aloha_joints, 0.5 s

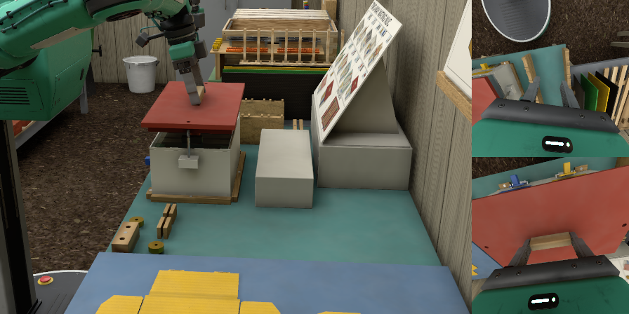R joints 115 33 -104 128 -88 78 -87, 460 -89 980, 25 0 -97, 0 100 0, 80. L joints 124 57 -110 135 -70 84 -126, 390 227 1001, 0 0 -100, 34 94 0, 43. Torso joints 553. Base. Camera 652 -1400 1344, -8 93 -36, 100 8 0
[2.173, 0.997, -1.912, 2.357, -1.222, 1.473, -2.199, 0.39, 2.007, 0.583, -1.810, 2.228, -1.535, 1.364, -1.518, 0.72, 0.553, 0.000, 0.000, 0.000]

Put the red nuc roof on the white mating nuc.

[2.173, 0.997, -1.912, 2.357, -1.222, 1.473, -2.199, 0.39, 1.999, 0.577, -1.821, 2.233, -1.553, 1.367, -1.507, 0.55, 0.553, 0.000, 0.000, 0.000]
